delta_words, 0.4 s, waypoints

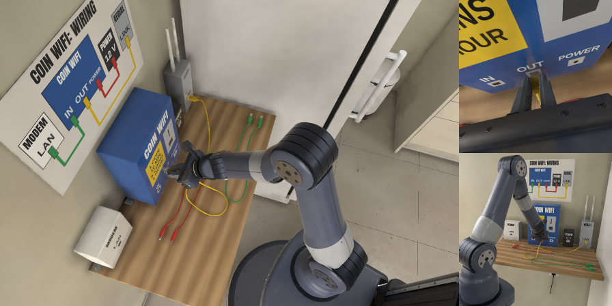R -144 930 447, -71 67 22, 30 0 96, 15. Camera 988, 3 87 49, 100 -4 0

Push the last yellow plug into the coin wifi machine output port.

R left 15 up 2 away 5 tipleft 1 close 10
